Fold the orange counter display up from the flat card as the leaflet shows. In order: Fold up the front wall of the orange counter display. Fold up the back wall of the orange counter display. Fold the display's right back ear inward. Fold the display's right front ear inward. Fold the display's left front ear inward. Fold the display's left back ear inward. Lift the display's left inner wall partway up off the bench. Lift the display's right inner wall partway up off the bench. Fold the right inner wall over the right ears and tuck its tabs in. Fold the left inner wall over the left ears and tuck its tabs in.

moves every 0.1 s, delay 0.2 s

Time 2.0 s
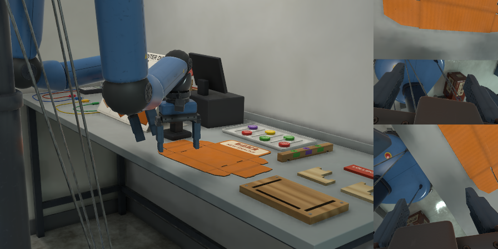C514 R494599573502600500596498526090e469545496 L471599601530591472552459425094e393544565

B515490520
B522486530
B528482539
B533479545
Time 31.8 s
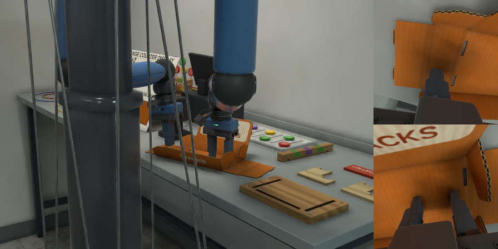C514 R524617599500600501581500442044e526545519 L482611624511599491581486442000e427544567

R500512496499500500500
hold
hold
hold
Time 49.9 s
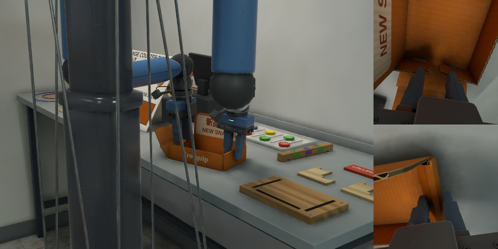C514 R533611591496600507581508442025e524544508 L495607619501600500442501419034e429545573

hold
hold
hold
hold
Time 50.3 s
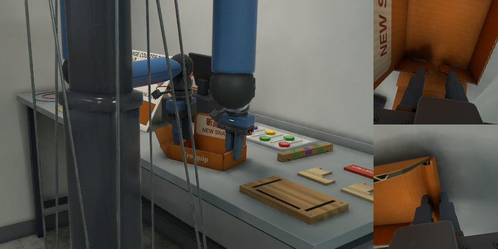C514 R533611591496600507581508442016e524544508 L495607619501600500442501419034e429545573

R503502500496500494504
R504503499493500489500
R504505499490499486500
R506506498488499483500
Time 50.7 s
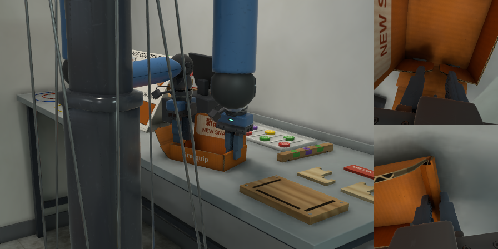C514 R533610591501600503581501441016e525544510 L495607619501600500442501419034e430545573

R506507497487500482504
R507508497487500481504
R507510497487499482504
R507511497487499483504
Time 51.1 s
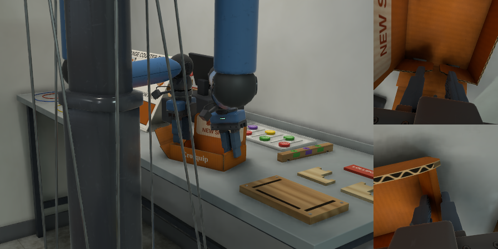C514 R533610591522597489578476443021e526545519 L495606619501600501442501419035e430545573

R507512497489499486504
R507512497492499489511
hold
R506503498498500497500
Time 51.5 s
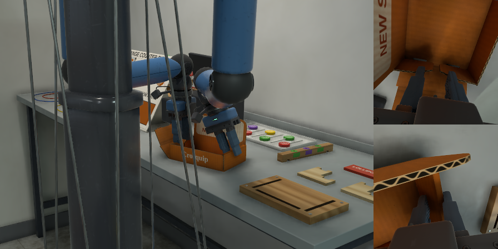C514 R534612591537590478573457447035e525545526 L495607619502600501442501419034e430545573

R505497498503500504500
R504490498507500510500
R504483499509499512500
R503479500509499513500
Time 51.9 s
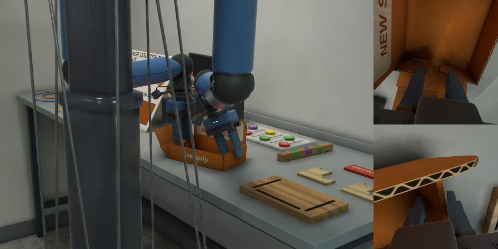C514 R534610590530594482576465445034e526545522 L495607619501600500442501419034e429545573

R504480498509500512500
R506484497508500511500
R508491497505500508500
R508499497503500504500
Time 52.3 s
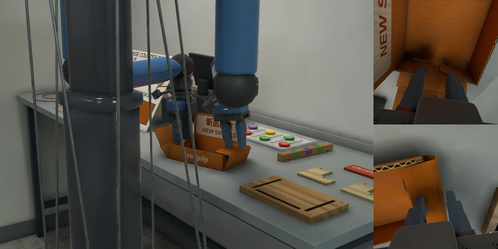C514 R536601589512599496581488442034e526545512 L496607619501600500442501419034e430545573

R505506499
R502511500
R501513501
R500514501
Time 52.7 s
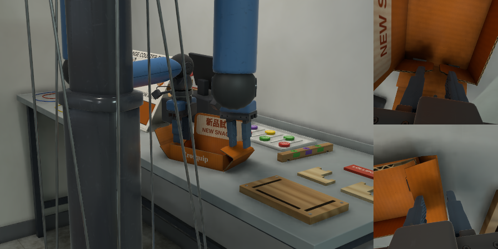C514 R538603588508600499581493442034e525544509 L496607619501600500442501419034e430545573

R501513501
R502514500499500500500
hold
hold
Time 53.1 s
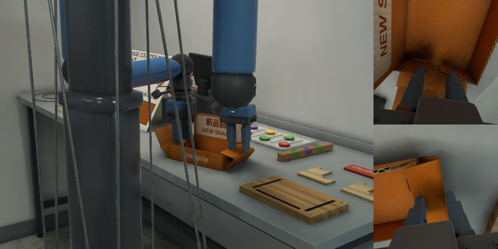C514 R537604588507600500581495442034e525544510 L496606619502600501442502419034e430545573

R504506499502500503504
R505501497506500509500
R506502497511500516500
R505503498516500523500
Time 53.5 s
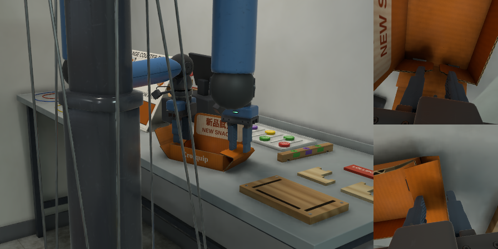C514 R538604588498600505582504442038e523544507 L496607619501600500442501419034e430545573

R502504499518501525500
R500504501518501524500
R494501507513500517500
R487497512507500509500
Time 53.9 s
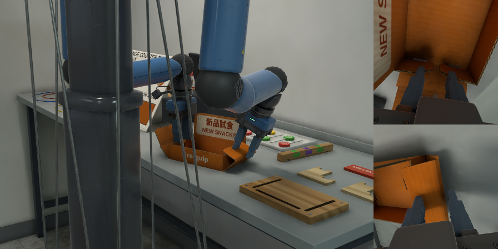C514 R539606587463588531571548449038e515543505 L496606619501600500442501419035e430545573

R484496513503500504500
R485497511500500501495
R491504508497500497500
R496510505495500494491
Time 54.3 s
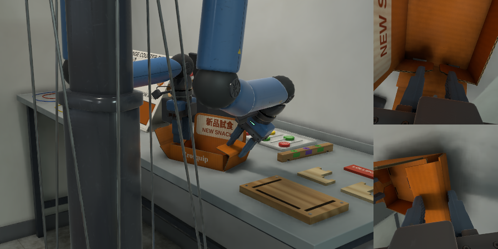C514 R533604591456582536567557452038e515543505 L496607619501600500442501419034e429545573

R499511502493500490500
R500511501491500487495
R501509501490500485500
R501509501490500486500
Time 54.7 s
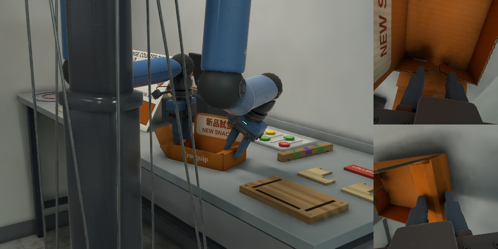C514 R532608592469591527574541447025e519543504 L496607619501600501442501419034e430545573

R503507500490500487500
R504505499490500487500
R503502499492500489500
R503500500495500492483
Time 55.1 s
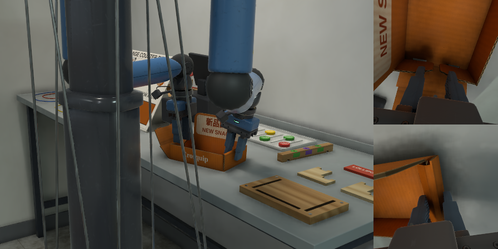C514 R533611591489599512580516443025e523544507 L496607619501600500442501419034e429545573

R502500500497500496500
hold
hold
hold
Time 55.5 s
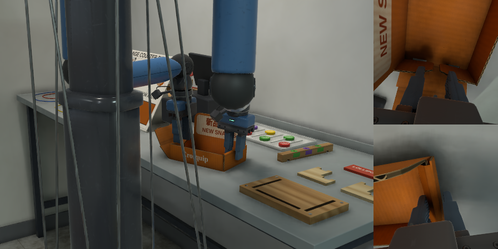C514 R534610591496600507581507442025e524544508 L496607619501600500442501419034e429545573

hold
hold
R502501500499500499500
hold
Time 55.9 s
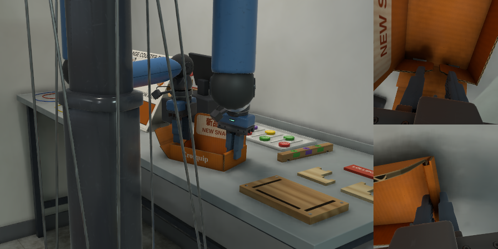C514 R533610591496600508581508442013e524544508 L496607619501600500442501419035e429545573

hold
R501501501500500499515
hold
hold
